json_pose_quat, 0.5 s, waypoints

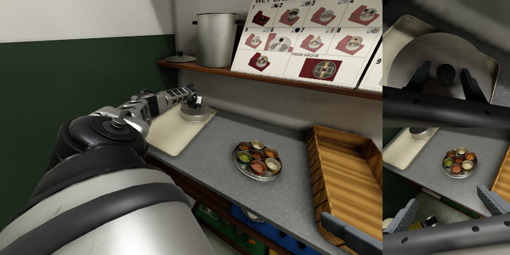R 331 -16 272, 34 68 -65, 89 -45 -1, 110. L 537 701 68, 52 47 -71, 66 -75 0, 56. Base. Camera 88 72 481, 44 66 -62, 83 -55 0
{"right": {"position": [0.331, -0.016, 0.272], "rotation": [0.223, -0.774, -0.473, -0.357], "gripper": 0.110}, "left": {"position": [0.537, 0.701, 0.068], "rotation": [0.136, -0.865, -0.327, -0.354], "gripper": 0.056}, "base": [0.000, 0.000, 0.000]}

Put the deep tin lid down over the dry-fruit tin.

{"right": {"position": [0.330, -0.015, 0.272]}, "left": {"rotation": [0.135, -0.863, -0.328, -0.359], "gripper": 0.016}}
